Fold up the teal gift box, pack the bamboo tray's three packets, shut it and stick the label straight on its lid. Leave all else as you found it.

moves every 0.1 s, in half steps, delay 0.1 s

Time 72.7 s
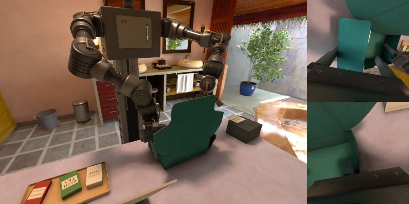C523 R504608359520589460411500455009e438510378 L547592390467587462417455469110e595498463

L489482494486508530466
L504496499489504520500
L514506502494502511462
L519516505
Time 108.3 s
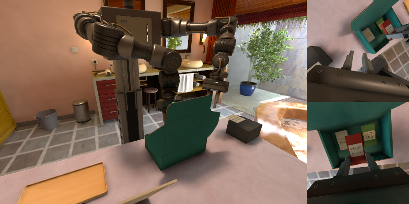C523 R519586383508598484411500455044e459495383 L567569399477590463408491538026e607476474

R500600498
R500582502
R500556500500498498508
R500526500
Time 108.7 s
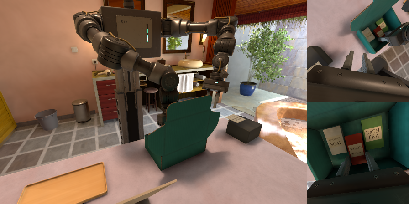C523 R519605383507598484411500455044e462507389 L567569399477590463408491538026e606476474

R498510500500500500500
hold
hold
hold
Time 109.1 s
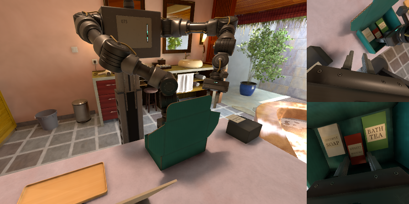C523 R519608383508598484411500454052e462508389 L567569399477590463408492538026e606476474

R500474500 L501496496500506500503
R498448500 L503492490498512500500
R500414498 L502490486498514500500
R496402499500500498478 L502492486498514500500
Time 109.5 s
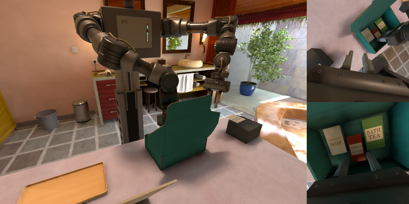C523 R519601383508598484411500454052e461505387 L567568398475590463410492542029e606476474

R486400490498502488500 L502492486498514498500
R473414482501508480500 L502492486498516498500
R463432471509516477500 L500490484498516498500
R463446467517524477500 L500490484498514500500
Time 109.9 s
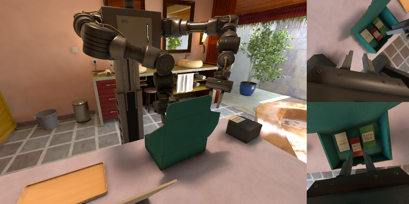C523 R515582380518597484409510459030e448494376 L568566394471589465415493552029e605474471

R465454467523528480500 L502490484496514501500
R467454470525528480500 L504492485496514501500
R469452470525528480500 L504490487496516501500
R469452468523528480500 L502490488498514500500
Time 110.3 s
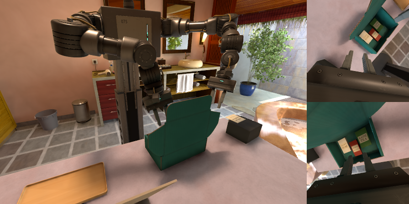C523 R509573374529596495406528479030e430492369 L568564392468588466420494560029e604474469

R467454466524528482500 L502490486498514498500
R465454467524528482500e417486486 L502492486498514498500
R467454468525528480500 L504492485498516500500
R469450468525528480500 L504492485498514500500
